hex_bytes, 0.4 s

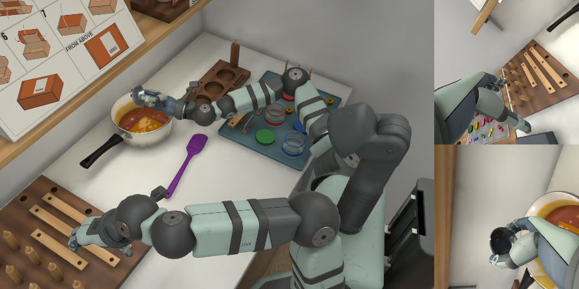R -204 800 877, -85 -44 -29, -49 45 75, 50, tips 12 9 104, 20 72 105, 5 71 105, -9 36 46. L -194 720 359, 0 100 0, 96 0 -28, 81, tips 13 10 103, 18 -89 104, 3 -89 105, -11 -90 102. Base. Camera 971, 3 76 65, 100 -3 0

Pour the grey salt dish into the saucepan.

7FD7E48017FE5447CE8F2800800800800800800800800800800800800800800800800800800000800800800800800800800800800800800800800800800
